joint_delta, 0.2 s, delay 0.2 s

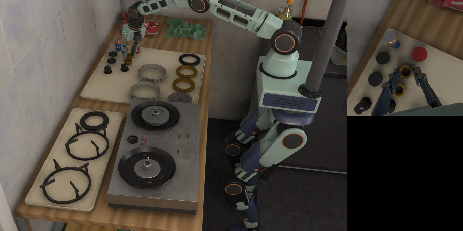R joints 12 71 -17 50 9 44 27, 723 -292 834, 22 -24 -94, -75 -66 0, 41. Torso joints 376. Base. Camera 302 1352 1785, 8 -78 -62, -99 -14 5

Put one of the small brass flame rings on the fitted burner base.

R499483499506499510498492 B500500500
